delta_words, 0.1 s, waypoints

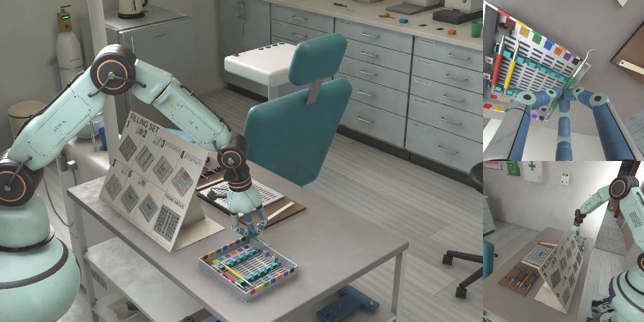R -3 934 1469, 16 98 7, 76 -17 63, 3, tips 0 -11 146, 6 6 144, -6 5 144. Base. Camera 1015, -1 44 90, 100 3 0

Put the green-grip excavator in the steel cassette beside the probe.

R left 21 down 15 near 62 tipnear 1 tipleft 2 close 3t500507497i496496497m505495497 B500499500
